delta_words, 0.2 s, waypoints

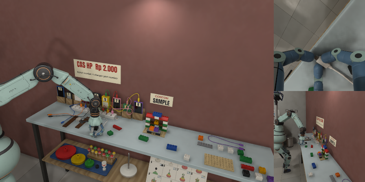R -256 826 1119, -2 100 -10, 22 10 97, 16, tips 0 -19 133, 13 5 130, -14 5 131. Base. Camera 829, 1 39 92, 100 -4 0

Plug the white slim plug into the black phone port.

R up 3 tipaway 0 open 2t500499500i501501500m499501500 B500500500
